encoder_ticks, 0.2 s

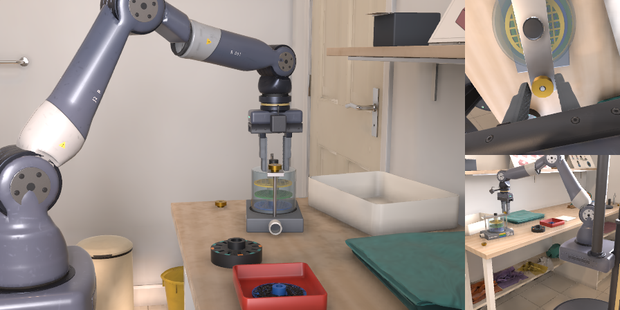R joints -19 41 62 0 78 -65, 570 173 147, 1 0 -100, 99 -11 1, 37. Torso joints 419. Camera 162 -1097 391, 24 96 -16, 97 -24 0
1835,2509,2748,2047,2931,1312,37,419

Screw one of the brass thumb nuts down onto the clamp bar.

1836,2506,2752,2046,2924,1022,22,419
